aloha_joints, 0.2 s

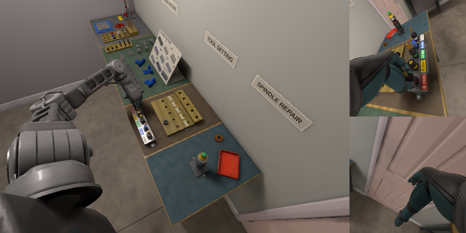R joints -1 70 49 135 85 -107 31, 345 -400 484, 0 0 -100, 100 0 0, 96, tips 15 -12 123, 21 106 124, 4 106 125, -13 107 122. L joints -32 56 36 67 100 -89 -109, 250 666 66, 1 0 -100, -43 90 0, 15, tips 20 -31 124, 26 -65 126, 5 -58 124, -10 -43 56. Torso joints 688. Base. Head 63 56. Camera 192 64 782, 25 50 -83, 89 -45 0
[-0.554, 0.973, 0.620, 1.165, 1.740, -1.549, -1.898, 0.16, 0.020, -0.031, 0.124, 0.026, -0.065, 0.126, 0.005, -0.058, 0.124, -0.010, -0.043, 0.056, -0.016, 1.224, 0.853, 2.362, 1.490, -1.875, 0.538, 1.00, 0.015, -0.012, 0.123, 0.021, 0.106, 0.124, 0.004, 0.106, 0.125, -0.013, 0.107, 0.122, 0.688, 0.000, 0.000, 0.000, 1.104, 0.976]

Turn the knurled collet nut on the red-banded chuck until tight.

[-0.575, 0.943, 0.659, 1.190, 1.731, -1.515, -1.832, 0.00, 0.015, -0.066, 0.108, 0.021, -0.042, 0.117, 0.006, -0.047, 0.118, -0.010, -0.043, 0.056, -0.017, 1.223, 0.853, 2.363, 1.489, -1.874, 0.538, 1.00, 0.015, -0.012, 0.123, 0.021, 0.106, 0.124, 0.004, 0.106, 0.125, -0.013, 0.107, 0.122, 0.689, 0.000, 0.000, 0.000, 1.103, 0.976]
